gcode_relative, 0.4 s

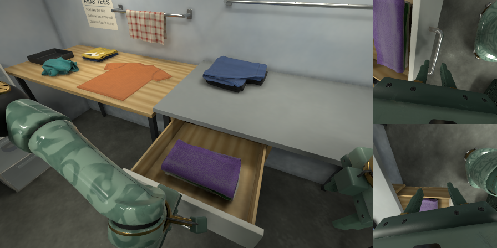R 410 -257 911, 18 -2 -98, -98 12 -18, 60. L 384 77 793, 35 -10 -93, -89 26 -36, 29. Base. Head 8 40. Camera 209 12 1251, 76 11 -64, 14 -99 0

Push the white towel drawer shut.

T1 G91 G1 X-1.4 Y-1.9 Z-0.5 A0.2 B0.2 C0.4 S60.0
T2 G91 G1 X0.0 Y-0.4 Z-2.4
